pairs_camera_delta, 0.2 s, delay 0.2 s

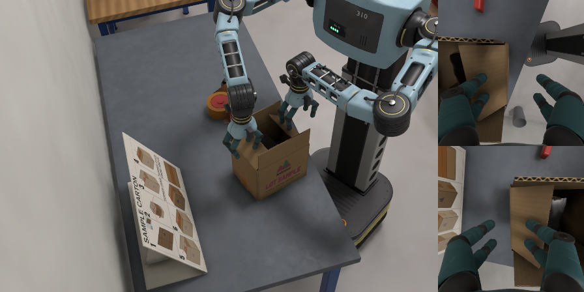R 76 3 1535, 7 63 77, 85 -45 29, 47, tips 19 -33 131, 19 31 131, -19 31 131, -19 -33 131. L 257 -94 1597, 8 63 77, 84 -45 29, 78, tips 18 48 131, 19 -46 131, -19 -46 131, -19 48 131. Base. Camera 2192, -7 -63 -77

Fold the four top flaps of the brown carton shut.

R: position x=+13 y=+18 z=+32 rotation rx=+0.1 ry=+0.1 rz=-0.1 grip=+6 thumb thumb_x=+0 thumb_y=+0 thumb_z=+0 index index_x=+0 index_y=+5 index_z=+1 middle middle_x=+0 middle_y=+5 middle_z=+1 ring ring_x=+0 ring_y=+0 ring_z=+0 | L: position x=-7 y=+28 z=+23 rotation rx=+0.1 ry=-0.1 rz=+0.0 grip=+6 thumb thumb_x=+0 thumb_y=+0 thumb_z=+0 index index_x=+0 index_y=-5 index_z=+0 middle middle_x=+0 middle_y=-6 middle_z=-1 ring ring_x=+0 ring_y=+1 ring_z=+0 | base forward=+0 left=+0 turn_left=+0.0
